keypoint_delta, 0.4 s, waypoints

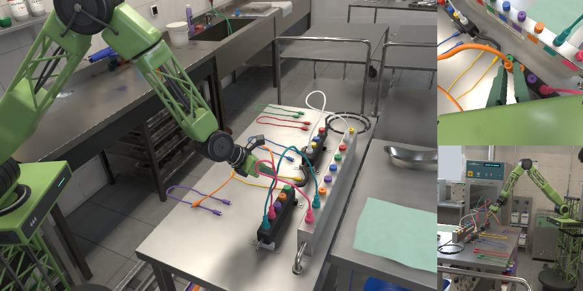R 93 668 864, 69 68 23, 40 -9 -91, 13. Base. Camera 829, -6 53 85, 99 12 0

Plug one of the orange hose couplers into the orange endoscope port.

R519545487520487482504494504 B500500500
